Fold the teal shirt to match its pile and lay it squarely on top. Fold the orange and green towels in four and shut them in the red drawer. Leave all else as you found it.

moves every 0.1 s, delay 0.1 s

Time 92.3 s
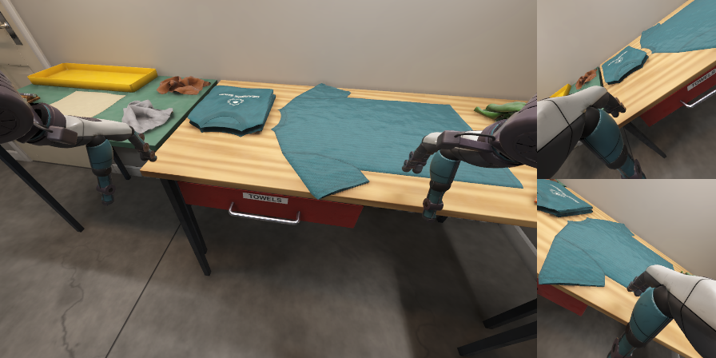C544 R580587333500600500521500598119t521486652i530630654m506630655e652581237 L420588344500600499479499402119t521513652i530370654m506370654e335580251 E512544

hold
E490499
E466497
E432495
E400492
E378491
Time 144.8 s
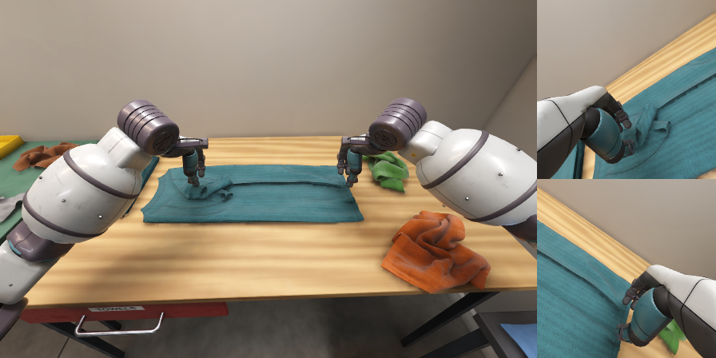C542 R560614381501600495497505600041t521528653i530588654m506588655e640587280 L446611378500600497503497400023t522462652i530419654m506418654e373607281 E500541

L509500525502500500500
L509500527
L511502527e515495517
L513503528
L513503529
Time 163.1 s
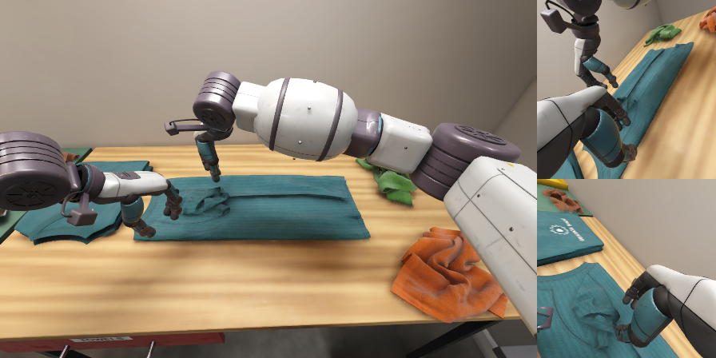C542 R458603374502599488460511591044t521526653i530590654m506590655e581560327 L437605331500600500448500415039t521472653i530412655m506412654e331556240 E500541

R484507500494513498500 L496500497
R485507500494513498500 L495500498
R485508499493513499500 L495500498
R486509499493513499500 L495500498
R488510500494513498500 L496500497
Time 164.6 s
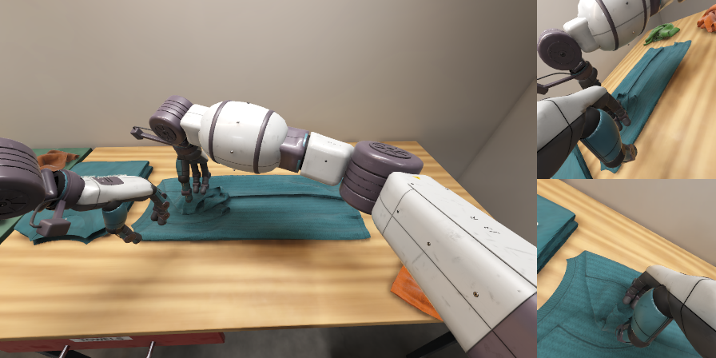C542 R441624371494592461514540591044t521526653i530590654m506590655e550569329 L431605327500600500448500415039t521472653i530412655m506412654e328550231 E500541

R499509500501500500500
R500504499
hold
hold
hold
Rt500501500m500499500
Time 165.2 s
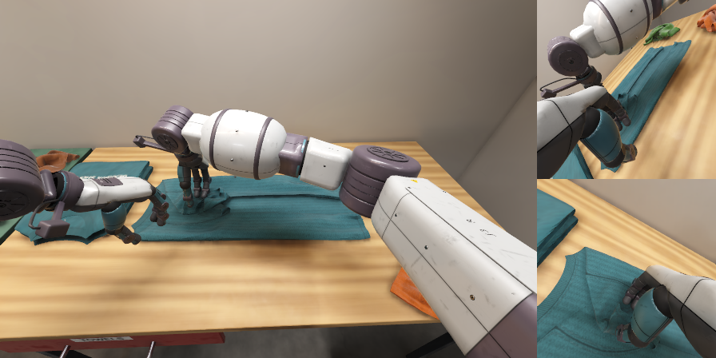C542 R441628371494592461514539591044t521526653i530590654m506590655e550571329 L430605327500600500448500415039t521472653i530412655m506412654e328549231 E500541

R500501500t500504500i500496500m500495500
Rt500505500m500494500
R500502500i500496500m500494500
Rt500504500i500496500m500494500
R500502500t500503500i500496500m500494500
Rt500503500i500496500m500494500
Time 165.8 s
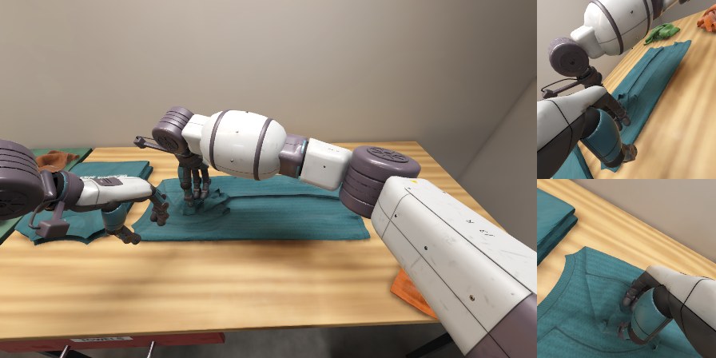C542 R441628371494592461514539591032t521532653i530585654m506582655e550572329 L430605327500600500448500415039t521472653i530412655m506412654e328549231 E500541

R500502499t500504500i500496500m500494500
Rt500504500i500496500m500494500
R500502500t500504500i500495500m500494500
Rt500504500i500495500m500494499
R500502500t500504500i500495500m500494499
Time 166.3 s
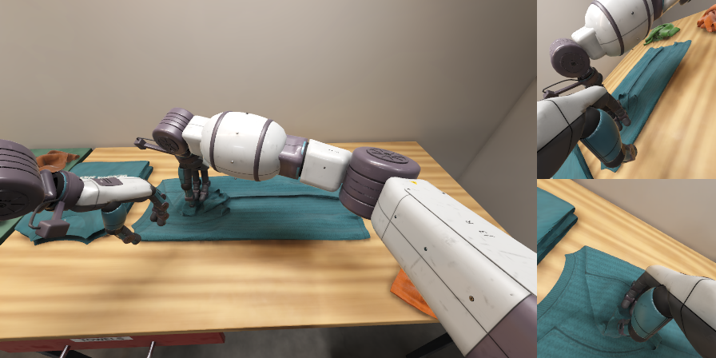C542 R441629371494592461514539591019t522537653i530578655m506573655e550572329 L430605327500600500448500415039t521472653i530412655m506412654e328549231 E500541

Rt500504500i500495500m500494500
R500502500t500504500i500495500
Rt500504500i500495500m500495500
Rt500504500i500495500m500494500
Rt499505500i500495500
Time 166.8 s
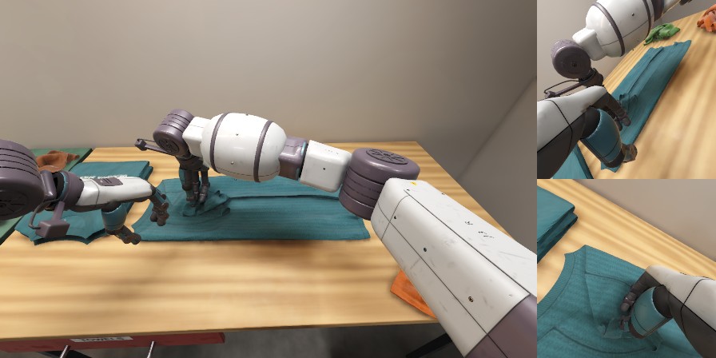C542 R441630371494592461514539591005t522543653i530571655m506565655e550572328 L430605327500600500448500415039t521472653i530412655m506412654e328549231 E500541

Rt499505500i500495500m500496500
Rt500505500i500494500
Rt500505500i500494500
Rt500505500i500494499
Rt500506500
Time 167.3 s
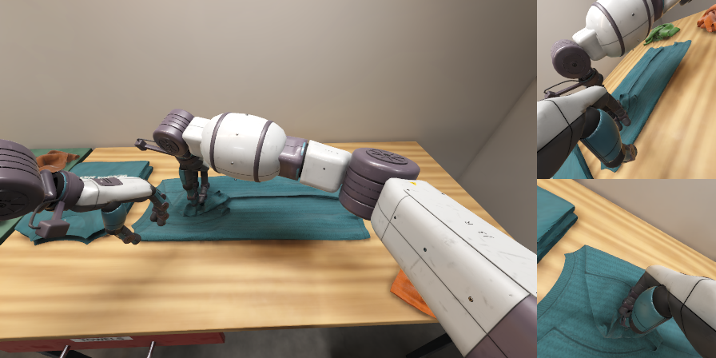C542 R441630371494592461514539591000t521548654i530564655m506561655e550572328 L430605327500600500448500415039t521472653i530412655m506412654e328549231 E500541

Rt500507499
Rt501510497i500493498m500497498
Rt503525490i499484493m501492495
Rt505537482i498475488m502487492
Rt505539480i497473486m502487492
R500499500i497474487
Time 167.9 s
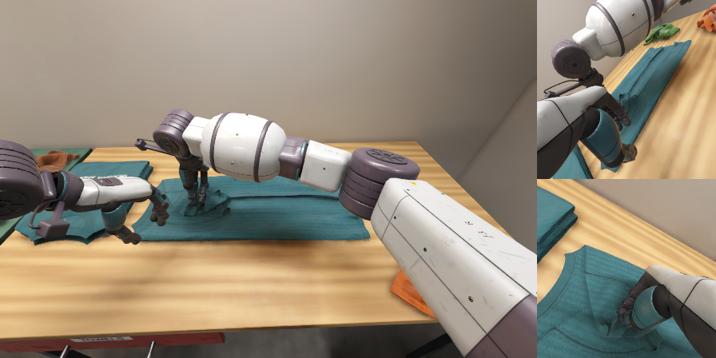C542 R441630371494592461514539591000t522552653i531562655m509560654e550572328 L430605327500600500448500415039t521472653i530412655m506412654e328549231 E500541

R500496501501499500500m499490494
R499493502503498500500t507536482i498473487
R499489503504497500500
R500486504505496500500i498472486
R500484504505495499500
